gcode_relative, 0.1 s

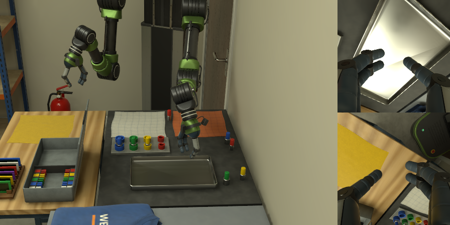R 440 -242 988, 0 0 -100, -86 51 0, 40, tips 0 -29 145, 12 28 146, -12 28 146. L 699 419 917, -4 -4 -100, 60 80 -6, 32, tips 0 25 146, 12 -24 146, -12 -24 147. Base. Camera 2124 862 1868, -83 -31 -46, -36 93 2

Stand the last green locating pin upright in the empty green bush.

T1 G91 G1 X0.0 Y0.0 Z0.0 A0.0 B0.0 C0.0 S39.7
T2 G91 G1 X2.4 Y23.0 Z0.2 A-0.1 B-0.1 C-1.0 S31.9
